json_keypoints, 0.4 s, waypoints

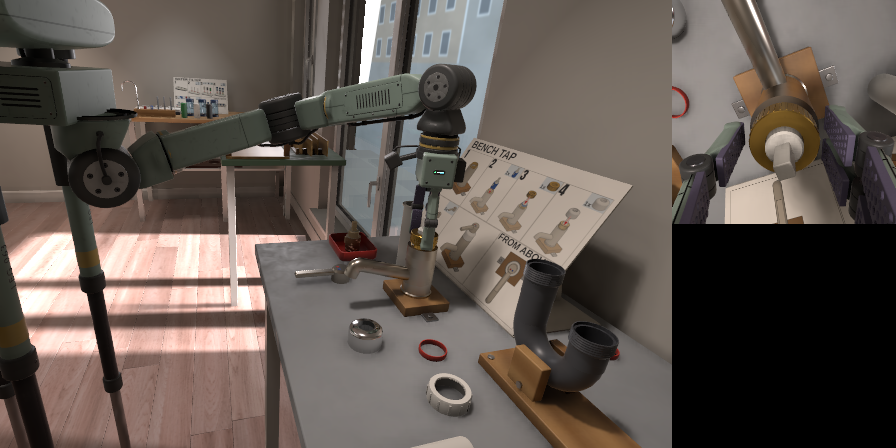R 803 -129 140, 1 0 -100, 20 98 0, 58. Base. Camera 546 -754 402, 14 92 -37, 99 -13 7
{"arm": {"points": [802.1, -129.5, 260.2, 795.0, -167.6, 140.1, 810.6, -91.4, 140.2]}, "base": [0.0, 0.0, 0.000]}

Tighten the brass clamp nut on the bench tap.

{"arm": {"points": [802.2, -129.0, 260.1, 808.5, -167.7, 140.2, 797.1, -90.8, 140.0]}, "base": [-0.1, 0.1, 0.000]}
